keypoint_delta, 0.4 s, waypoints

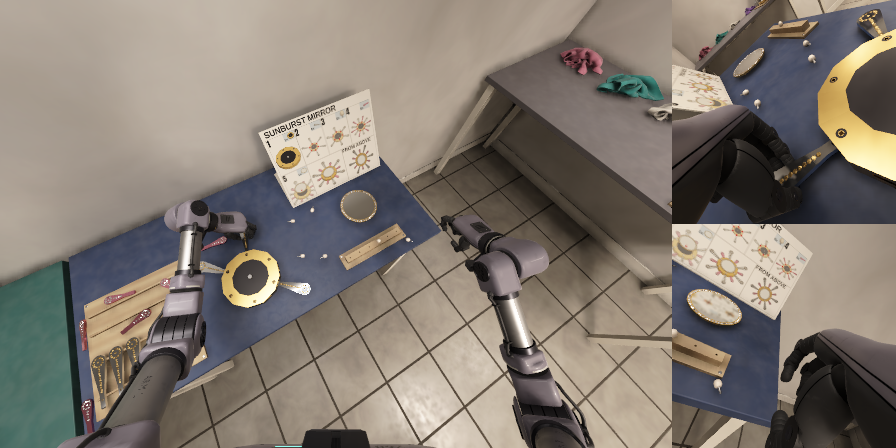R 351 652 250, -3 99 13, -26 -13 96, 19, tips 15 23 108, 23 70 110, 5 43 74, -11 40 66, -27 38 59. L -338 777 297, -2 100 0, -95 -1 -30, 23, tips 15 -27 124, 22 -64 125, 5 -66 125, -12 -43 56, -28 -40 51. Base. Head 0 66. Camera 786, 0 91 41, 100 0 0

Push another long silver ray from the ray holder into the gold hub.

R500500500500500504502501496t500500500i500500500m500500500r500500500l500500499 L504500490512499505484499496t501490497i500505499m500504498r500501501l500501501 B500500500
